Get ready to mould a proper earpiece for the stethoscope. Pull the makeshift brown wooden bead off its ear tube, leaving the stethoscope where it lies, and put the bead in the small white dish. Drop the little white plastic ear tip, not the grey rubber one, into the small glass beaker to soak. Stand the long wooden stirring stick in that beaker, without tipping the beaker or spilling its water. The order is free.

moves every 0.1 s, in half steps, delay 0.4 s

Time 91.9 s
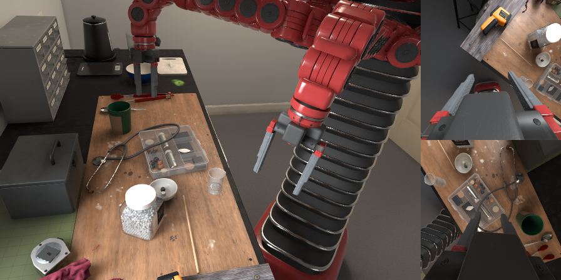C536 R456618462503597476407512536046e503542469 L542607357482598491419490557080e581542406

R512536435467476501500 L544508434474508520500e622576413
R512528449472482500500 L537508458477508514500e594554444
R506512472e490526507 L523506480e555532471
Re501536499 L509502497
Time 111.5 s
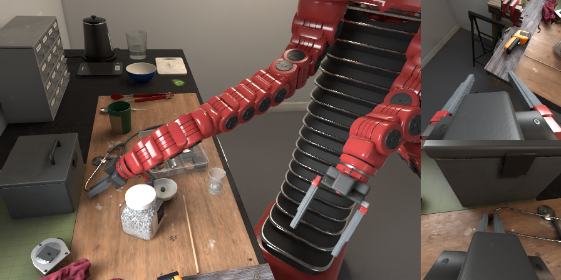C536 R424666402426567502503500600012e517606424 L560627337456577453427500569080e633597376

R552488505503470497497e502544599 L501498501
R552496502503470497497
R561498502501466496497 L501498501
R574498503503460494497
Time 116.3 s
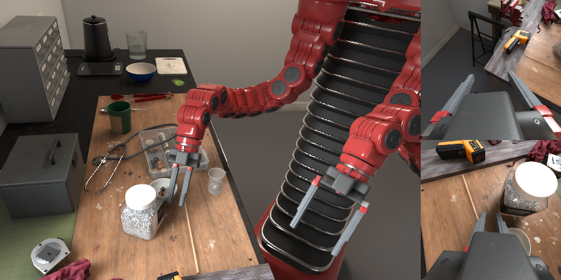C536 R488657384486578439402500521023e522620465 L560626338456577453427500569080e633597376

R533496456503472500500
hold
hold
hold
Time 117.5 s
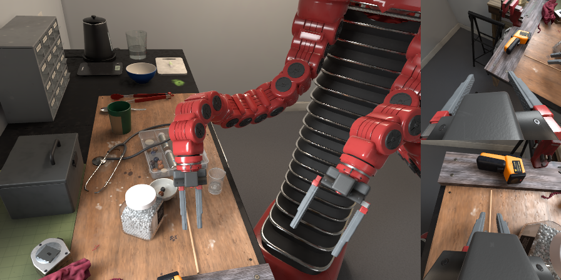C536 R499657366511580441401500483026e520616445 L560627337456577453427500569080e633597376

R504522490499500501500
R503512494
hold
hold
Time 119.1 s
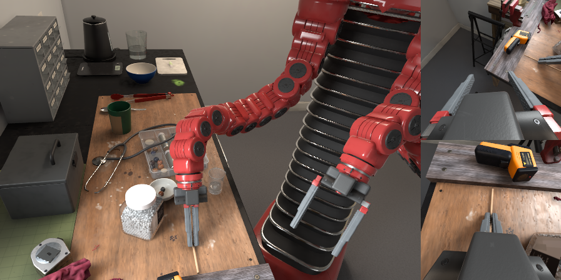C536 R500668361511580441402500481005e523620440 L560626337456577453427500569080e633597376

R511388520456508495500e490512583
R514386523452508497500e498520586
R515390530452508497500e504524586
R517394534452508497500
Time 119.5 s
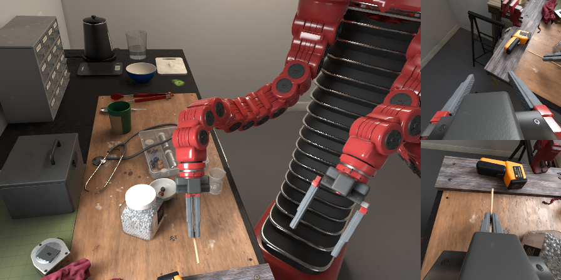C536 R501656361509576436401498484005e522618445 L560627337456577453427500569080e633597376

R518398538452508497500
R518406544452508497500
R518412550451510498500
R518418552451510498500
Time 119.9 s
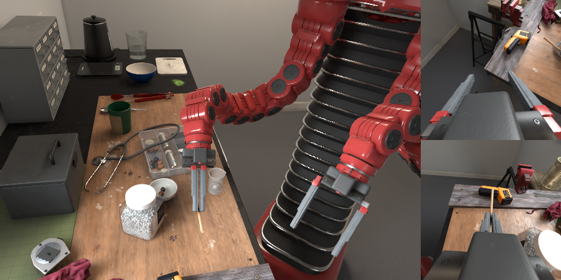C536 R503637365505557418401495491005e522621460 L560627337456577453427500569080e633597376

R519428557451508498500
R519434560451508498500
R519442565451508498500
R519450568451510498500
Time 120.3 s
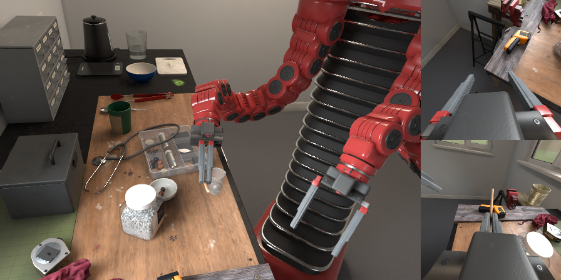C536 R506621372500533405400495498005e526627473 L560627337456577453427500569080e633597376

R519454571452510500500
R517468568453510498500
R515488558463508500500
R514512543473506498500
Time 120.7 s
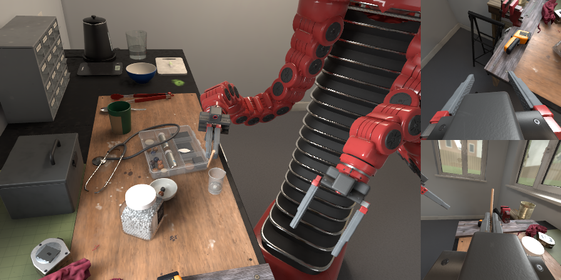C536 R509610383494505400400496506005e536636483 L560627337456577453427500569080e633597376

R510518524486502500500
R506512511
hold
R503496503
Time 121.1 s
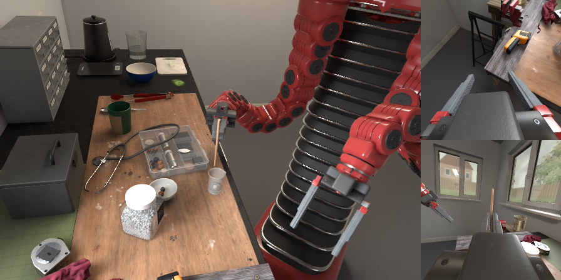C536 R511604393489481402401499512005e553647485 L560626338456577453427500569080e633597376

hold
hold
hold
hold
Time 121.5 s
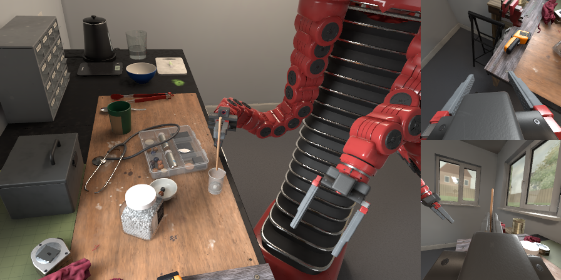C536 R513607397487473405401501513005e559651484 L560627337456577453427500569080e633597376

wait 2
R504516504e510508504
R504534507e520514503
R503550511e525520500
R503550511e525518497
R501550510e523518497
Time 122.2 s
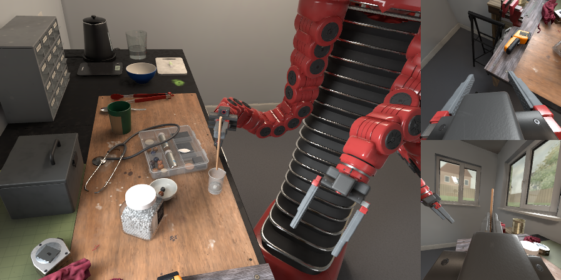C536 R513606397487473405401500513005e559651484 L560627337456577453427500569080e633597376

R503552509500500500500e521518499
R503552511
R503546511
R503532509
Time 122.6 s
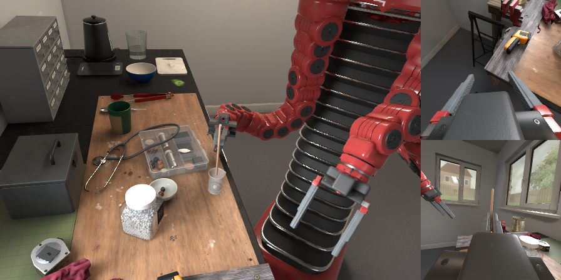C536 R513613399487472405401500513005e563654484 L560626337456577453427500569080e633597376

R503514503501500499516
hold
hold
hold
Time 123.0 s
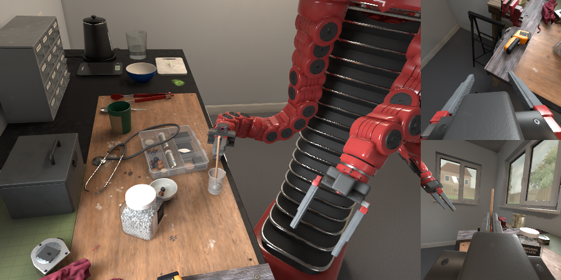C536 R513622400487472405401500514005e567657484 L560627337456577453427500569080e633597376

hold
hold
hold
hold
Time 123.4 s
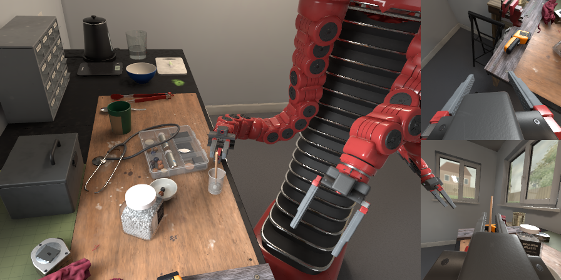C536 R513625401487472405401501514021e567657484 L560627337456577453427500569080e633597376

R505510542499500501520
R511522582499500501540
R513530613
R513526610
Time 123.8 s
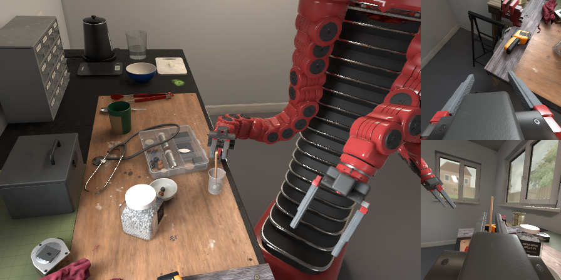C536 R513625401487472405401501514021e567657484 L560627337456577453427500569080e633597376

R511518576
R507508538 L501498501
hold
hold
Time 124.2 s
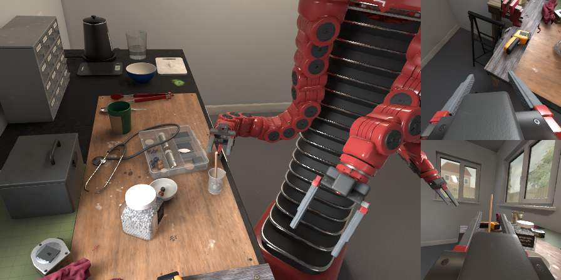C536 R515629412486472405401501514049e571659489 L560627337456577453427500569080e633597376

hold
hold
hold
hold
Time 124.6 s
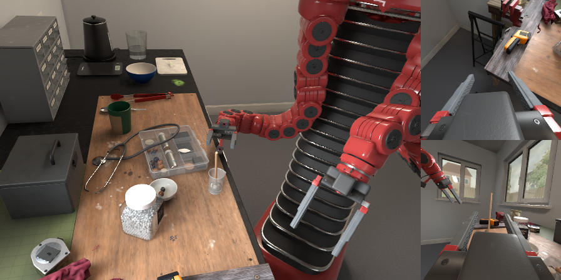C536 R516631421486472405401501514061e574659494 L560626338456577453427500569080e633597376

hold
hold
hold
hold
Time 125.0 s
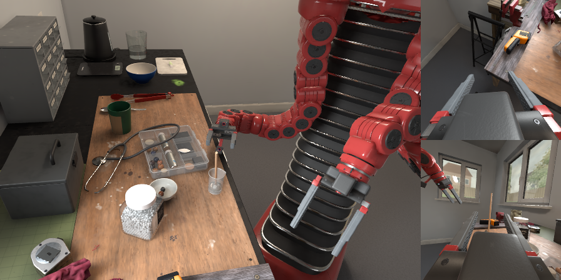C536 R516631421487472405401500514061e573659494 L560626338456577453427500569080e633597376

hold
hold
hold
hold
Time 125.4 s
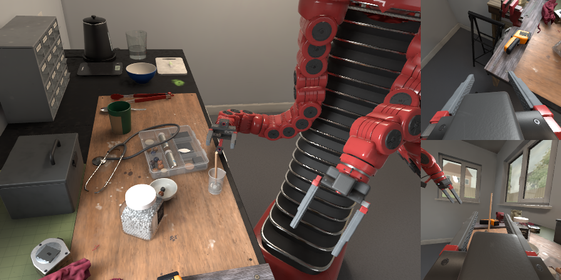C536 R516631421487472405401500514061e573659494 L560626338456577453427500569080e633597376

hold
hold
hold
hold
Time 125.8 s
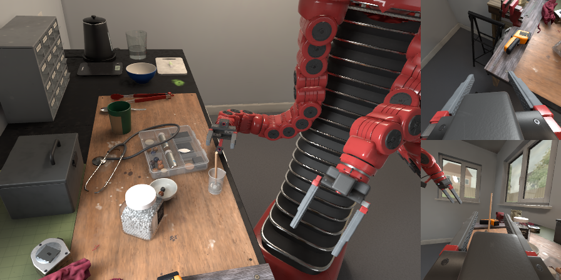C536 R516631421487472405401501514061e573659494 L560626338456577453427500569080e633597376

hold
hold
hold
hold
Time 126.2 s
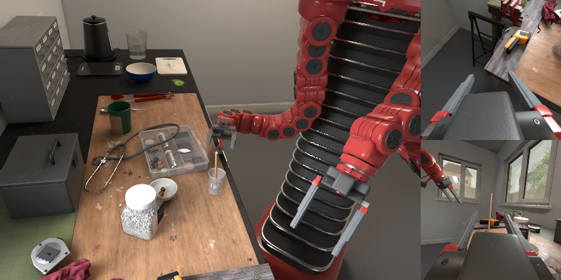C536 R516631421487472405401501514061e573659494 L560626338456577453427500569080e633597376

done
